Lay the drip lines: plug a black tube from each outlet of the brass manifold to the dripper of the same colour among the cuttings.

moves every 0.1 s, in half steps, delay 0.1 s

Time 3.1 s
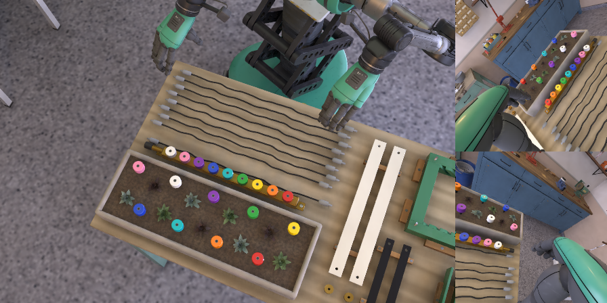C569 R454777422500600500428500431096t515488623i521606624m504606625r487607622l472604602e438760511 L550773381501600500573500569096t515512623i521394624m504394625r487393622l472396602e623781426

hold
E490501
E465502
E435503
E415504
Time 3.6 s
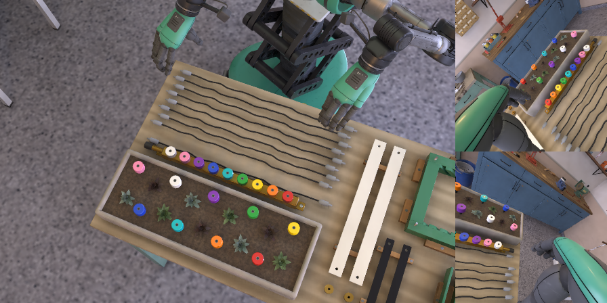C569 R454777422500600500428500431096t515488623i521606624m504606625r487607622l472604602e438760511 L550772381501600500573500569096t515512623i521394624m504394625r487393622l472396602e623781426

E415505
E438504
hold
hold
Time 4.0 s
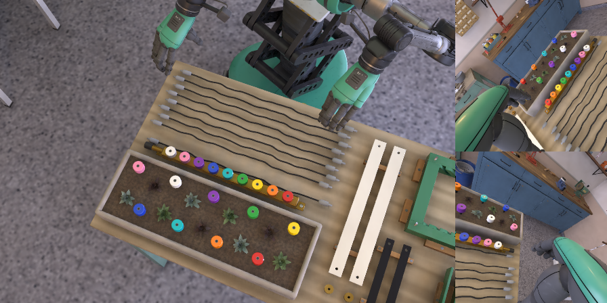C569 R454777422500600500428500431096t515488623i521606624m504606625r487607622l472604602e438760511 L550773381501600500573500569096t515512623i521394624m504394625r487393622l472396602e623781426

hold
hold
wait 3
B502501503
B508503510
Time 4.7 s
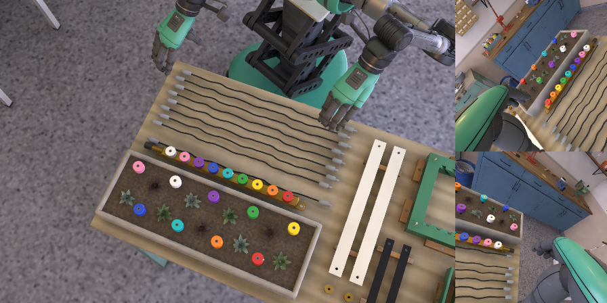C569 R454777422500600500428500431096t515488623i521606624m504606625r487607622l472604602e438760511 L550773381501600500573500569096t515512623i521394624m504394625r487393622l472396602e623781426

B515506520
B522509529
B528512536
L500502494 B532514542
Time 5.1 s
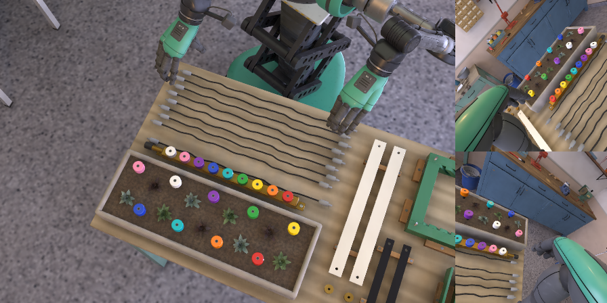C569 R458776412500600499432500427096t515488623i521606624m504606625r487607622l472604602e436760500 L555772377501600500569500573096t515512623i521394624m504394625r487393622l472396602e625781424

R500500497 B535516547
B537517550
B537517550
B536516549
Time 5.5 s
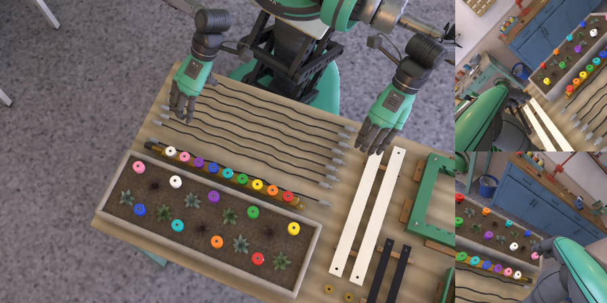C569 R468777386500600500442500418096t515488623i521606624m504606625r487607622l472604602e435760470 L570772364501600500558500581096t515512623i521394624m504394625r487393622l472396602e633781422

B534515546
B531514541
B526512535
B520509527
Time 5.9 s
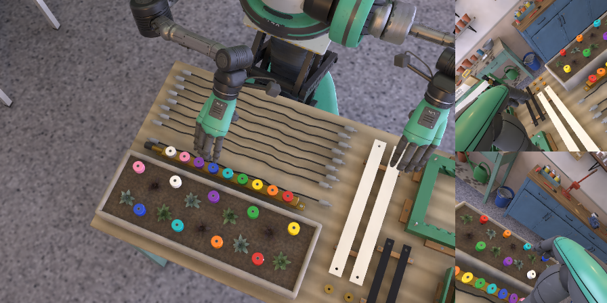C569 R483777361500600500454500411096t515488623i521606624m504606625r487607622l472604602e438760440 L586773354501600500546499589096t515512623i521394624m504394625r487393622l472396602e641781420

B514505518
B507502509
hold
hold
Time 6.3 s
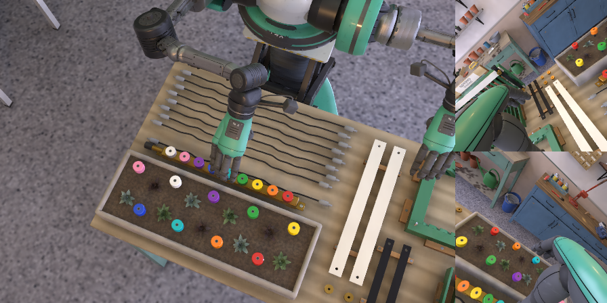C569 R490777351500600500460500409096t515488623i521606624m504606625r487607622l472604602e440760428 L594773350500600500541499591096t515512623i521394624m504394625r487393622l472396602e644781420

hold
hold
hold
hold
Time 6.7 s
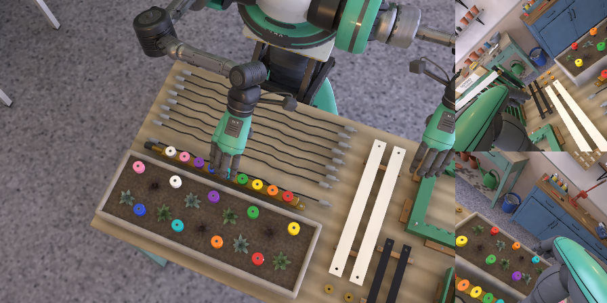C569 R490777352500600500460500409096t515488623i521606624m504606625r487607622l472604602e440760428 L594772351501600500541500591096t515512623i521394624m504394625r487393622l472396602e644781420

hold
hold
hold
hold
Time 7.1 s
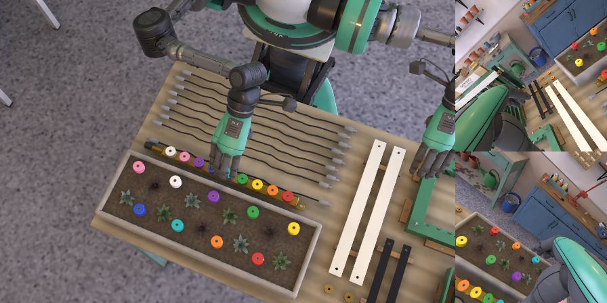C569 R490777352500600500460500409096t515488623i521606624m504606625r487607622l472604602e440760428 L594772351501600500541500591096t515512623i521394624m504394625r487393622l472396602e644781420

Lm500503500
Li498500500m500520498r500513502l500503502
Li496500500m500547483r501546492l502524507
Li495500500m502555459r502561468l506556494
Lm502538455r502548450l507560465
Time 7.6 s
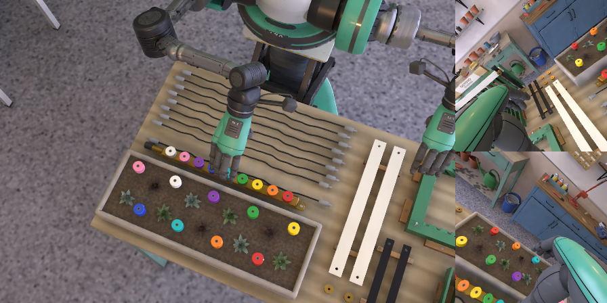C569 R490777352500600500460500409096t515488623i521606624m504606625r487607622l472604602e440760428 L594772351501600500541500591090t515512623i519394624m504419621r488413623l472404606e644781420

Li498500500m502514469r502520459l504536454
Ll501507468
Lm500500496l500499486
Lr500500495
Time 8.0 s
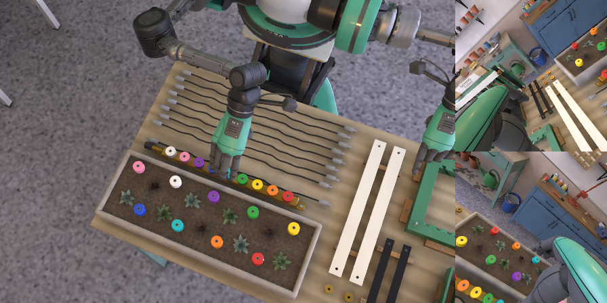C569 R490777352500600500460500409096t515488623i521606624m504606625r487607622l472604602e440760428 L594772351501600500541500591072t515512623i515395624m506456576r490461572l478462565e644781420

Rm500497500 Lr500499495
Ri498500500m500480498r500487501l500497502
Ri496500500m500453483r500460494l502476507
Ri495500500m502445459r502440468l506444494
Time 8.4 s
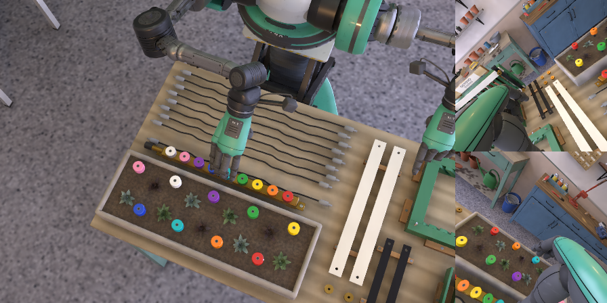C569 R490777352500600500460500409096t515488623i521606624m504599625r487603622l472604603e440760428 L594772351501600500541500591072t515512623i515394624m506456575r490460566l479461560e644781420

Rm503462455r503451451l507440465
Ri498500500m502486469r503477455l504464454
Rl501493468
Rm500500496r500500492l500501486
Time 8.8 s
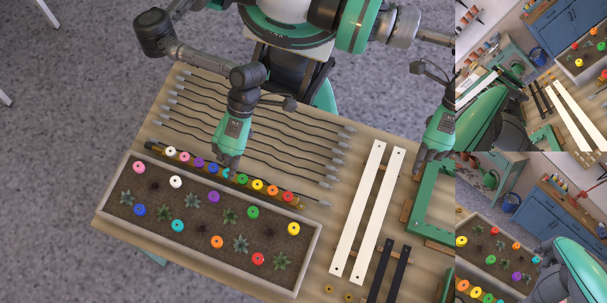C569 R490777352500600500460500409071t515488623i516604624m506544578r490540575l479537574e440760428 L594772351501600500541500591072t515512623i515394624m506456575r490460566l479461560e644781420

Rr500500497
Rl501500497
R504502500500500496500
R513504501500498489500e496500502
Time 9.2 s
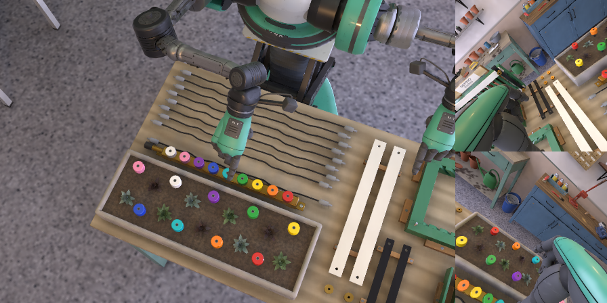C569 R490777352500600500460500409072t515488623i515606624m506544575r490540567l479539560e440760428 L594772351501600500541500591072t515512623i515394624m506456575r490460566l479461560e644781420

R522508499497498484500e495498502
R530510500497498477500e491502504
R538512501500498470500e489504505
R545510504501498462500e485506506
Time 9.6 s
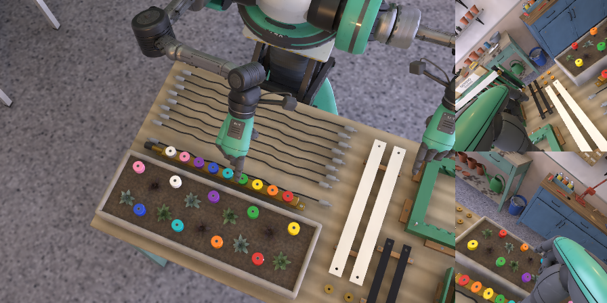C569 R495778352512599499461503408072t515488623i515606624m506544575r490540566l479539560e439761429 L594773351501600500541500591072t515512623i515394624m506456575r490460566l479461560e644781420

R554510509500500456500e482510508
R562508512504502450500e484510507
R566500517507502442500e479508512
R569494522512506433500e474506516
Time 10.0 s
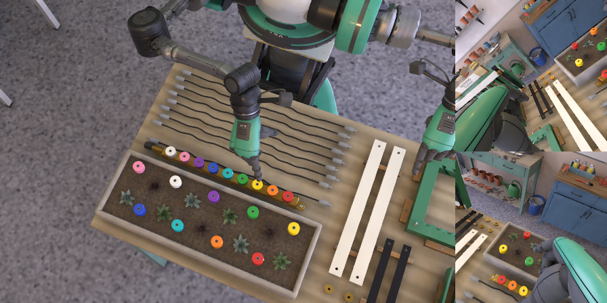C569 R508780353542591500464517408072t515488623i515606624m506544575r490540566l479539560e436762430 L594772351501600500541500591072t515512623i515394624m506456575r490460566l479461560e644781420

R569484527518510427500e472510517
R567470527522512422500e474512516
R560462528531514416500e474514516
R550448528537518411500e471516519
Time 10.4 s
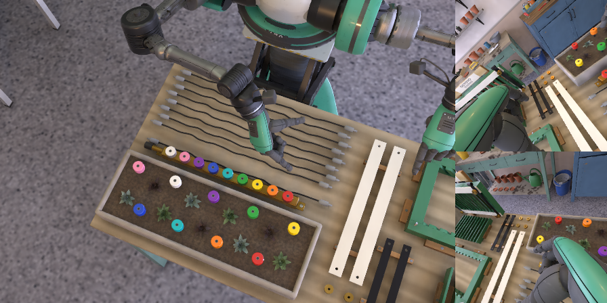C569 R524776359582557505475544414072t515488623i515606624m506544575r490540566l479539560e430764433 L594773351501600500541500591072t515512623i515394624m506456575r490460566l479461560e644782420

R534440522546524407500e470514522
R516432512554526404500e469514525
R496430502559528402500e471516524
R480426489561530401500e472510526
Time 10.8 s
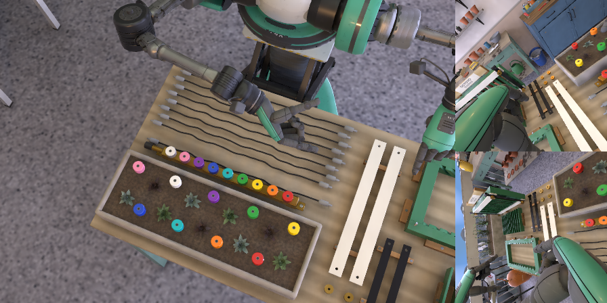C569 R533761363600491496505577437072t515488623i515606624m506544575r490540566l479539560e424766438 L594772351501600500541500591072t515512623i515394624m506456575r490460566l479461560e644781420

R464430479562530403500e477504523
R448440471565530404500e479502522
R432456465566532403500
R414478459566534401500
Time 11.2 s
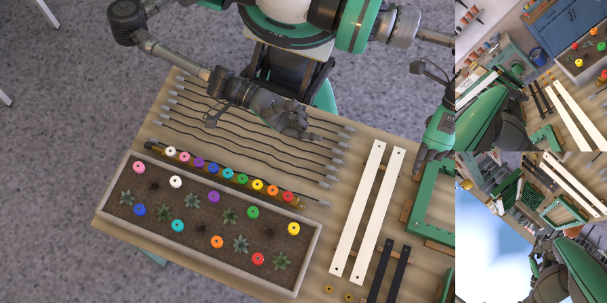C569 R525744357566438458554578469072t515488623i515606624m506544575r490540566l479539560e420767443 L594772351501600500541500591072t515512623i515394624m506456575r490460566l479461560e644781420

R401500459564536402500
R392526463563538404500e485504520
R387546471561542405500e486494522
R384564486556546410500e485492524
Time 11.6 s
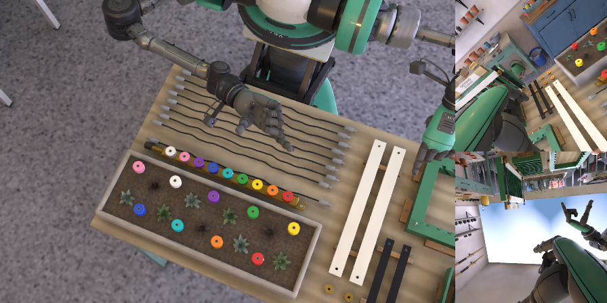C569 R501744347501444417591534478072t515488623i515606624m506544575r490540566l479539560e416767447 L594772351501600500541500591072t515512623i515394624m506456575r490460566l479461560e644781420

R384584499553550413500e487496521
R386594515549554417500e487496521
R394600532543556424500e489496520
R404602549540560432500e490498517
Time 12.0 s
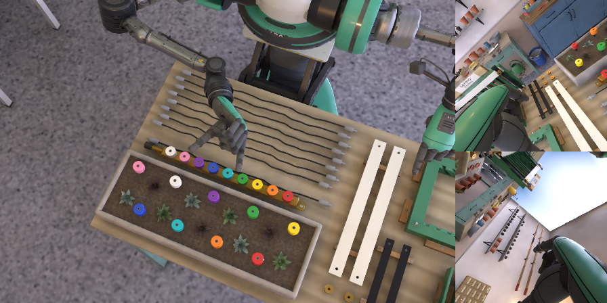C569 R474763346448498414585487449072t515488623i515606624m506544575r490540566l479539560e412766453 L594773351501600500541500591072t515512623i515394624m506456575r490460566l479461560e644781420

R410600564537562440500e492496517
R420596577532562449500e494494516
R430586584530562458500e495494513
R439574588527560466500e493496514
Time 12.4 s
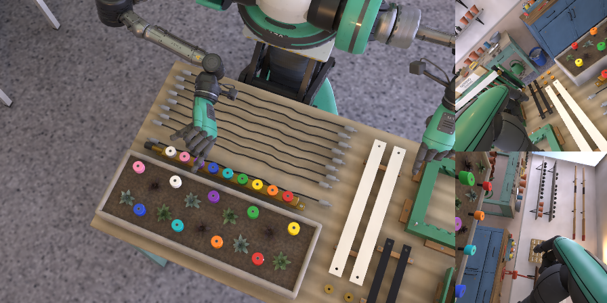C569 R454788361428547449544474414072t515488623i515606624m506544575r490540566l479539560e410766457 L594773351501600500541500591072t515512623i515394624m506456575r490460566l479461560e644781420

R446564591523558472500e493498514
R455552592520554480500e496498511
R464540586518550486500e499494507
R471532578516544491500e498498505
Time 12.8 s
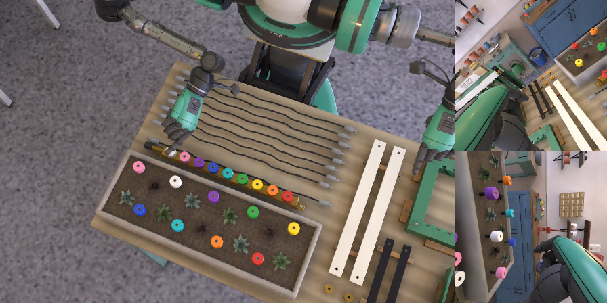C569 R442803382428568490499485401072t515488623i515606624m506544575r490540566l479539560e408766461 L594772351501600500541500591072t515512623i515394624m506456575r490460566l479461560e644781420

R476522570513538494500e500498504
R481516561512532497500e498498505
R484508549511526500500e499498503
R490504537507518501500e499498503
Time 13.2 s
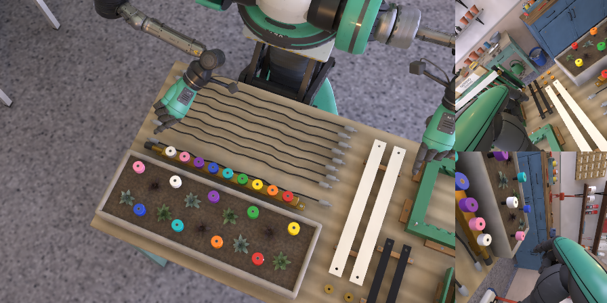C569 R436809399433572518470496405072t515488623i515606624m506544575r490540566l479539560e407765463 L594773351501600500541500591072t515512623i515394624m506456575r490460566l479461560e644781420

R493504525504512500500
R497502512503508501500
R498500505
hold
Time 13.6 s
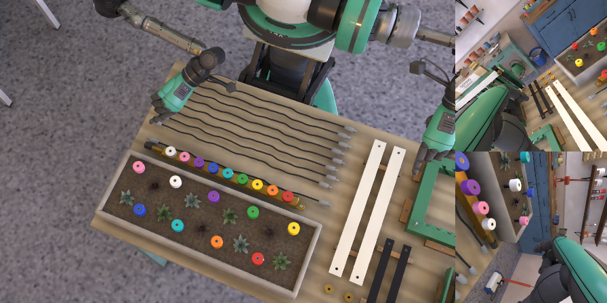C569 R435810405435571527460499408072t515488623i515606624m506544575r490540566l479539560e407765464 L594772351501600500541500591072t515512623i515394624m506456575r490460566l479461560e644781420

hold
hold
R499502498500498500500t500505501i500495501 L494508501499500498500t500495501i500505501
R498508496498496501500t500511502i500490502e500490504 L484518498498500495500t500489502i500510502
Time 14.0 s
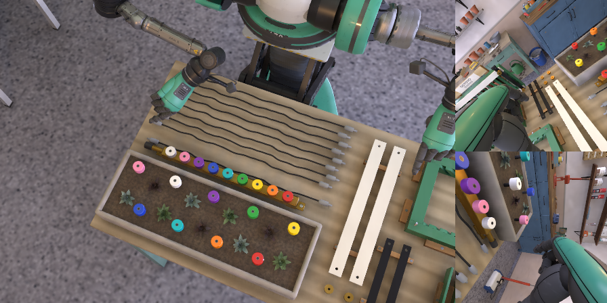C569 R435810405435571528460499408072t515488623i515605624m506544575r490540566l479539560e407765464 L594773351501600500541500591072t515512623i515395624m506456575r490460566l479461560e644781420

R496514495496492502500t500512501i500488501e501490508 L468534497493500490500t500488501i500512501
R494520492495488502500t500512500i500487500e496494511 L455550496489498485500t500488500i500513500
R491526491495486502500t500510500i500489500 L444564496487498481500t500490500i500511500
R491528491493484503500t500511500i500488500 L437572495488500479500t500489500i500512500
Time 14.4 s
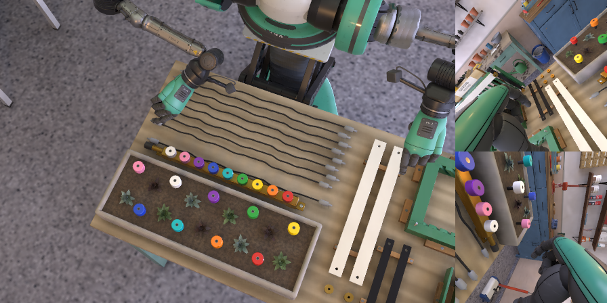C569 R434814404432571521466496406048t515503625i515589625m506544575r490540566l479539560e407764465 L586782350510599494540501592048t515497625i515411625m506456575r490460566l479461560e644782420

R491530491493482503500t500512500i500488500 L432576495486500478500t500488500i500512500
R491532489493482503500t500510500i500488500 L432578495486498478500t500489500i500512500
R491532489491484504500t500509500i500488500 L432576495486498478500t500491500i500512500
R491532489491484504500t500509500i500488500 L434576494486500478500t500491500i500512500
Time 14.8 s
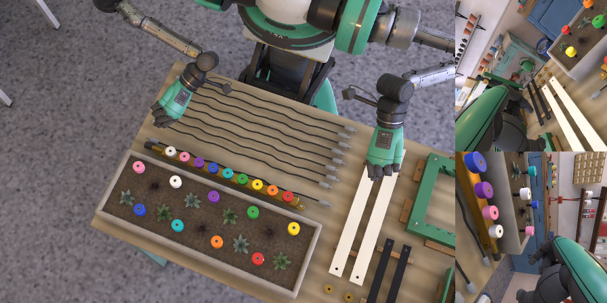C569 R431821401429569509479490403028t515516625i515574626m506544575r490540566l479539560e405767469 L573798348527595485540503592028t515483625i516426626m506456574r490460566l479461560e642781416

R491532489493482503500t500509500i500489500 L432578495486500478500t500491500i500511500e464468437
R491532491493482505500t500511500i500494500e489522525 L432578495486498478500t500490500i500506500e452452425
R491530491493482505500t500505499i500494499 L432578495486500478500t500496499i500506499l500499499e432440421
R490536491493484503500t501520493i503479492m500500497r500501498l500500498 L434580494486498478500t501480493i503522492m500500498r500500498l501499498e409438413
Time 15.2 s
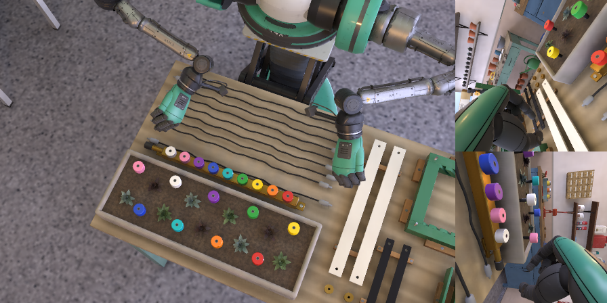C569 R430828398426567496492484402010t515528625i516562626m506544574r490540566l479539560e403771474 L559815347542587476540506591011t515473625i516437626m506456574r490460566l478461560e634774402

R488534488492486501500t500503500i500499500m500499500r500501500l499500500 L434580494487498480500t500496500i500501500m501500500r500501500l501500500e388436416
R491538491495486502500t501509498i501493498m500500499r500500499l500500499 L438578494487500480500t501490497i501507497m500500499r500500499l500500499e375446424
R492536492496490502500t501512496i501491496m500500497r500500497l501500497 L450572496490500483500t502488496i502509496m500500497r500500497l500500497e377464440
R495532493496494502500t499498501i499504501m500500501r500500501l501500501e499520503 L460564498493500488500t500504502i499492502m500500501r500500501l500500501e394486457
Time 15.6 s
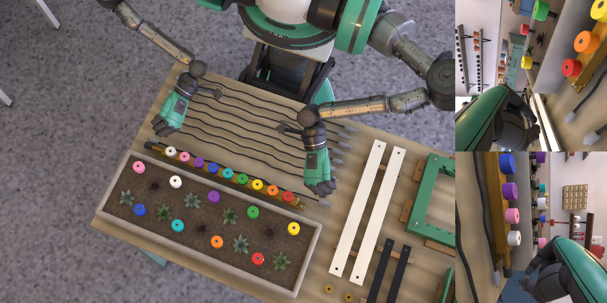C569 R427835395425565485503480402000t516538622i517552623m506543573r490540565l479539559e402776477 L546832345556576468541509591000t516461622i517448622m506456573r490460565l479461559e611761384

R498526496t499493503i498511503m500500502l500500502 L474548501494500492500t499507503m500500502r500500502l500500502
R499518498r500500502l500500502 L487530501m500500502r500500502l500500502
Rt500496501 L496512500i499497501
hold
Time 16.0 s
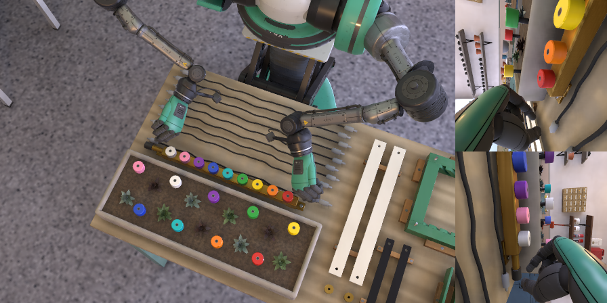C569 R427840394425564483504479402004t515533625i516560625m506544574r490540566l479539559e402779477 L541841345560572465541510591004t515467624i516439625m506456574r490460566l478461560e594760377

Lt500501500
hold
R500504500 L500502500
R500518500 L503518501
